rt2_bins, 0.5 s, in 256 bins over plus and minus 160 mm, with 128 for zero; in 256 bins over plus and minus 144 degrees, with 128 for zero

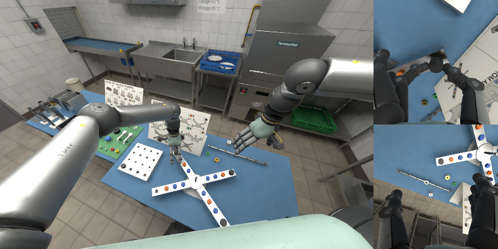R 397 -324 335, 0 0 -100, 0 100 0, 126, tips 0 -75 145, 23 74 147, 0 74 147, -23 74 147. L 554 8 97, -10 -1 -100, 99 -5 -10, 24, tips 0 22 145, 23 -86 141, 0 -19 146, -23 -86 141. Base. Head -7 47. Camera 135 -12 780, 68 -8 -73, -12 -99 0

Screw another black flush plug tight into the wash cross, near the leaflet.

0 128 128 128 128 128 128 0 128 128 128 128 128 128 128 128 128 128 128 128 127 128 123 128 128 128 238 128 127 127 128 129 129 128 128 128 128 129 128 128 128 128 128 128
